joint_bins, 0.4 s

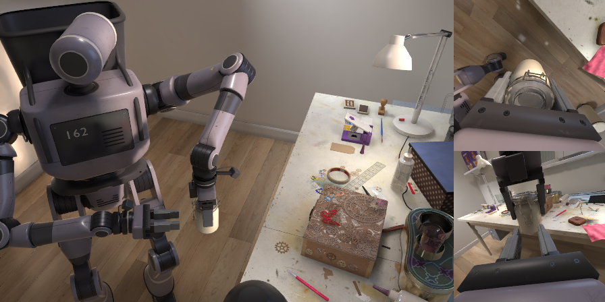R joints 37 15 -70 99 -126 12 -13, 395 155 138, 28 96 -8, 96 -28 -1, 36. L joints -51 141 38 110 -67 59 124, 420 246 152, 0 0 -100, 96 -29 0, 72. Torso joints 341. Camera 1210 -53 995, -73 34 -59, 42 91 0

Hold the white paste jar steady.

129 125 128 125 128 128 128 97 128 132 129 128 128 126 134 167 128
